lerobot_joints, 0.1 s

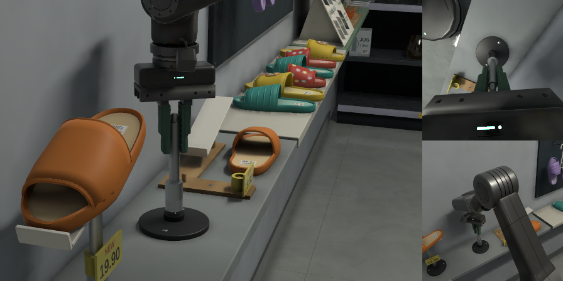R joints 32 46 68 1 67 -116, 518 -365 132, 0 1 -100, 99 -13 0, 15. Torso joints 431. Camera 900 554 464, -41 -86 -31, -90 43 2
{"j1.pos": 32.4, "j2.pos": 45.7, "j3.pos": 68.1, "j4.pos": 0.8, "j5.pos": 66.5, "j6.pos": -115.6, "grip.pos": 14, "t1.pos": 431.5}

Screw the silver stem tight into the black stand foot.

{"j1.pos": 32.5, "j2.pos": 46.0, "j3.pos": 68.3, "j4.pos": 0.9, "j5.pos": 66.1, "j6.pos": -109.9, "grip.pos": 0, "t1.pos": 431.5}
